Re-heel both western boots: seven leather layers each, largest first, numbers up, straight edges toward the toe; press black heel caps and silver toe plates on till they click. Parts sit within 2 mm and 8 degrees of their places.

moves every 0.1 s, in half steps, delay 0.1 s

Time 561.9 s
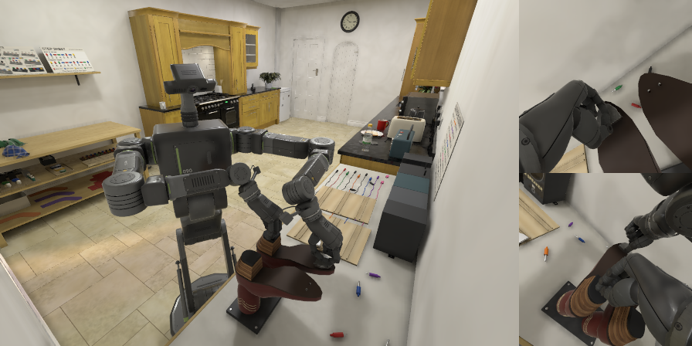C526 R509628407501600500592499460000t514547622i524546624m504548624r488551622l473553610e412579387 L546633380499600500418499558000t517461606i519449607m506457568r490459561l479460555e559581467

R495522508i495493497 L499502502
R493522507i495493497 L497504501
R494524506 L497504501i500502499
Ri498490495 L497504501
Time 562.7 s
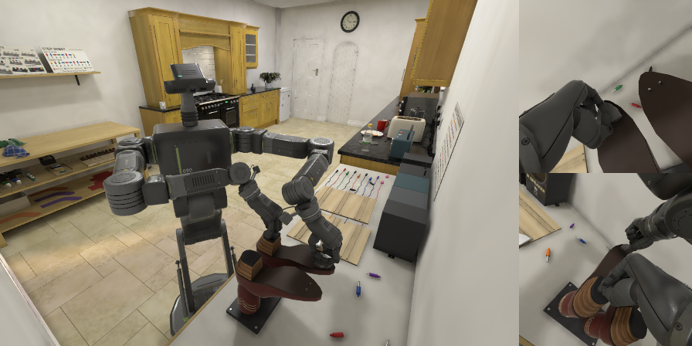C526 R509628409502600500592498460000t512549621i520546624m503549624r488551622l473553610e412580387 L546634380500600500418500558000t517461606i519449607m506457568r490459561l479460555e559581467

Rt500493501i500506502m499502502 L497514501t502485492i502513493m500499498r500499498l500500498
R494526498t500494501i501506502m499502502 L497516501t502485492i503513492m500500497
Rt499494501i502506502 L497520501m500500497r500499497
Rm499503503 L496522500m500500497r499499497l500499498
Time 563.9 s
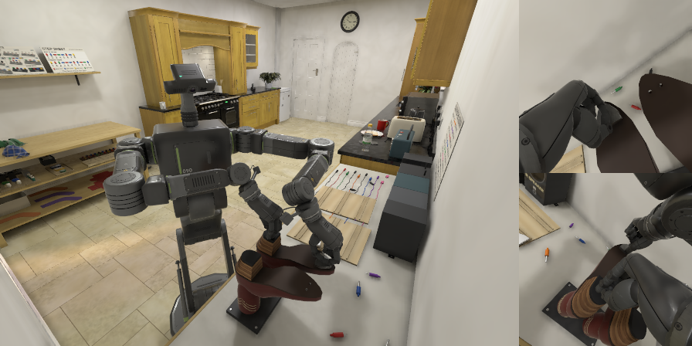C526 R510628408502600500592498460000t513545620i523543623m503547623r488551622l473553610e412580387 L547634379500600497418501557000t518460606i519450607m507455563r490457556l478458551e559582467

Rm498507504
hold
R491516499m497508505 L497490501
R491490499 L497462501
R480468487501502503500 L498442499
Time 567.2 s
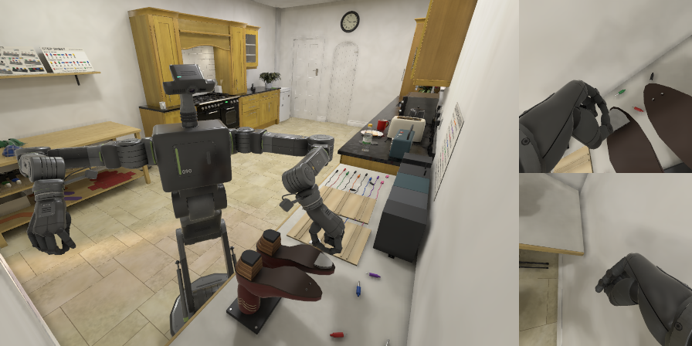C526 R366616378499600501538501407000t513557616i524543622m501551625r488551622l473553610e299581449 L546623379500600498418501557000t518461606i520449607m507456568r490459560l478460554e559578467

R482500510502502501500t500486506i499507502m499503502
Rt500487505
hold
Rt500490504i501503501 L500500500
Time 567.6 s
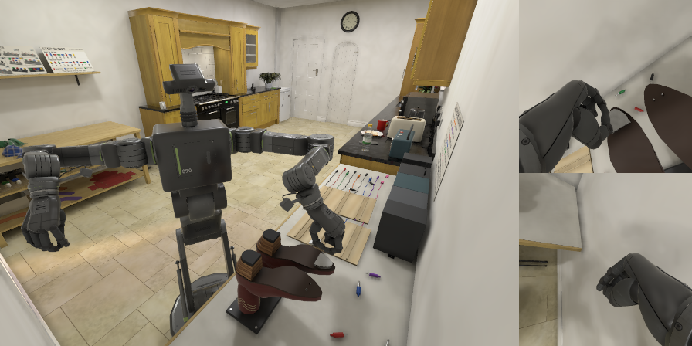C526 R362616380499600501536502407000t512552619i522547623m501553627r488551622l473553610e298582456 L547623379500600498418501557000t518461606i520449607m507456568r490459560l478460554e559577467

hold
Ri502503502
R504498500t499490503 L503500502
hold
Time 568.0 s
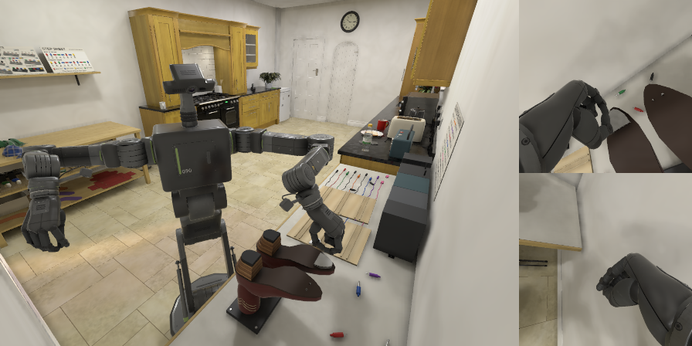C526 R362616380499600502536502407000t512551619i523547624m501553627r488551622l473553610e298582456 L546623379500600498418501557000t518461606i520449607m507456568r490459560l478460554e559577467

R504498500
Rt502507498i499496498m500498499
Rt504518493i498490496m500496498
Rt505523490i497488495m500494497
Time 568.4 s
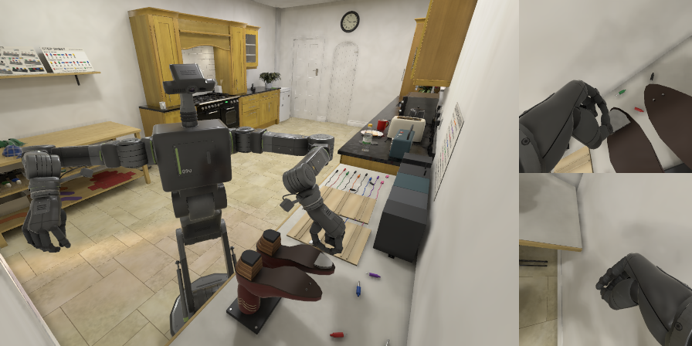C526 R363616380499600502536502407000t512546621i524548625m501553627r488551622l473553610e299582455 L547623379500600498418501557000t518461606i520449607m507456568r490459560l478460554e559577467

Rt504515493i497492496m500496498 Lt500498500
Rt501500500i498500499m500499499 Lt500501502i499497505m500500501
Rt500489505i499505501m499502501 Lt501513513i497481516m500500502r500500501l501500501
Rt500486506i499506502m499503502 Lt499532519i495460518m500500504r500500502
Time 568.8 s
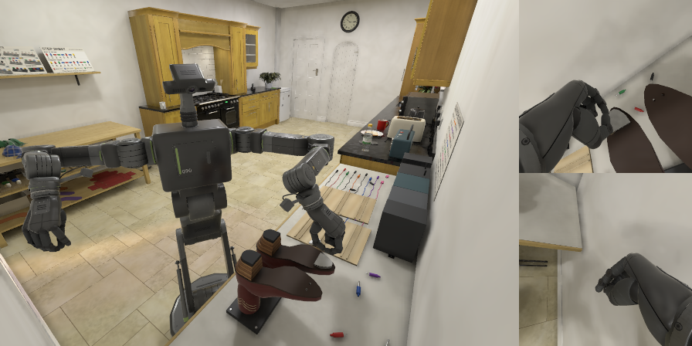C526 R363616380499600502536502407000t513556617i524544623m501551626r488551622l473553610e299582455 L547623379500600498418501557000t517462607i520447610m507456568r490459560l478460554e559577467

Lt496544515i496452510m500500505r500502503l500500502
Rt500489504 Lt498537505i498466501m500500505r500502504
Ri501503501 Lt499520499l500500502
Rt500491503i501503502 Lt500509498i500495499r500500502
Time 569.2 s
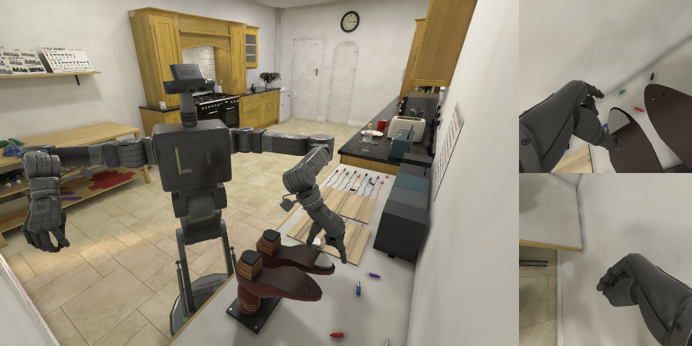C526 R363616380499600502536502407000t512551620i522546623m500554628r488551622l473553610e299582455 L547623379500600498418501557064t515506625i515397625m507456574r490460564l478460556e559577467

Ri502504502 Lr500499501l500500502
Lr500499501
Rt501501500i500499500 L502498501t500498501i500502501l501501502
Rt503513495i499493497m500497498 L504482512502494501500t500493501i500507501
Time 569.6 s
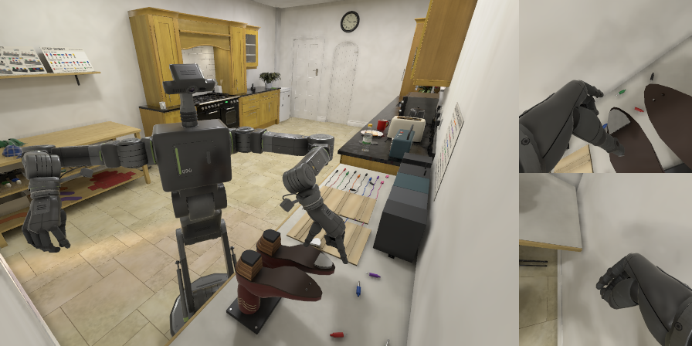C526 R363616380499600502536502407000t512543622i524550625m500554628r488551622l473553610e299582455 L547623379500600498418501557070t515511623i515396624m507456575r490460566l478460558e559577467

Rt504522489i497487494m500494496 L506466528501486503500t500488501i500512501
Rt504520490 L514480561502466504500t500487500i500513500
Rt502508497i497497499m500497499 L523512595507448507500t500491500i500511500
Rt501494504i499503501m499501501 L526536616509438508500i500511500
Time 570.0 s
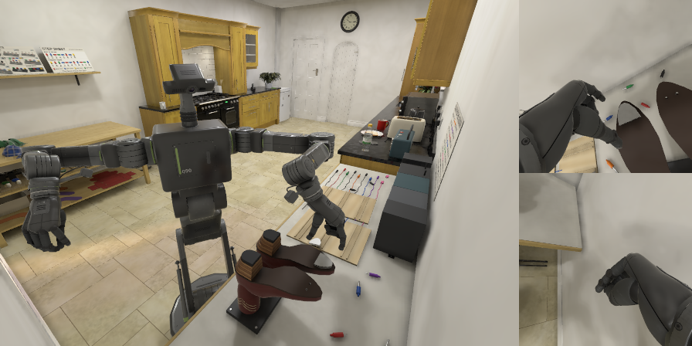C526 R362616379499600502536502407000t513558616i524543623m501551625r488551622l473553610e299582455 L549621391497600500407497537047t515496626i515412625m507456575r490460566l479461559e561577472

Rt500485507i499506502m499503502 L527548621509434508500t500497498i500505500e518512554
Rt500486506 L527562619510434506500t500492500i500504500
Ri500503501 L527576611513438506500t500497500i500502500
Rt500489504 L524584608514442504500t500489500i501512499m500500498r500500498l500500499
